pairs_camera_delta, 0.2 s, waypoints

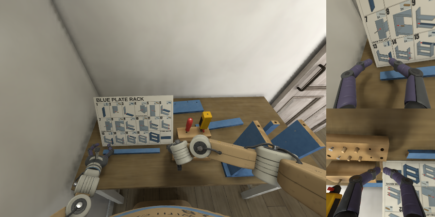R 68 203 702, 1 20 98, -100 0 1, 3, tips 0 -8 146, 0 12 146. L -317 197 698, -17 -37 91, 97 12 23, 39, tips 0 28 146, 0 -28 146. Base. Camera 744, 0 -66 -75

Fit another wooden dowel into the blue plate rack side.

R: position x=+11 y=-2 z=-16 rotation rx=-0.6 ry=+1.1 rz=-0.3 grip=-3 thumb thumb_x=+0 thumb_y=+6 thumb_z=-2 index index_x=+0 index_y=-9 index_z=-3 | L: position x=+0 y=+0 z=+0 grip=+1 thumb thumb_x=+0 thumb_y=+0 thumb_z=+0 index index_x=+0 index_y=-1 index_z=+0 | base forward=+0 left=+0 turn_left=+0.0
